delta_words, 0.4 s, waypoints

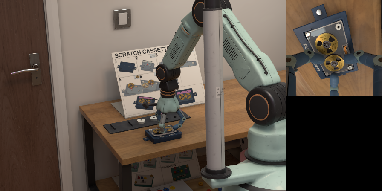R 85 852 1765, 0 100 1, 41 -1 91, 42, tips 0 -29 132, 25 14 133, -25 14 133. Camera 879, -1 37 93, 100 2 0

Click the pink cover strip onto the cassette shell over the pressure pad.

R right 2 up 11 away 11 ccw 3 close 1t500500500i500500500m500500500
